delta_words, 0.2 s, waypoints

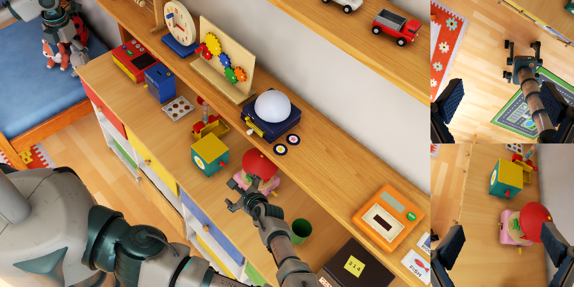R 97 1059 558, -28 64 72, 63 -44 64, 96. L -422 803 862, 0 100 0, 92 0 -39, 96. Base. Camera 1365, 2 82 57, 100 -2 0

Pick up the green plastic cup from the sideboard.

R right 24 down 31 near 19 tipaway 2 cw 12 tipleft 5 L right 0 B500500500
